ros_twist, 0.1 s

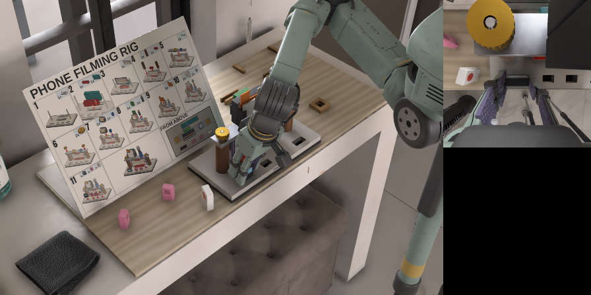R 478 267 68, 29 1 -96, 3 -100 0, 41. Base. Camera -235 953 1039, 56 -48 -68, -65 -76 0

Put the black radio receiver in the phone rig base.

twist: {linear: {x: 0.001, y: -0.001, z: -0.010}, angular: {x: 0.00, y: 0.00, z: 0.00}}
gripper: {position: 0.035}
cmd_vel: {linear: {x: 0.000, y: 0.000}, angular: {z: 0.00}}
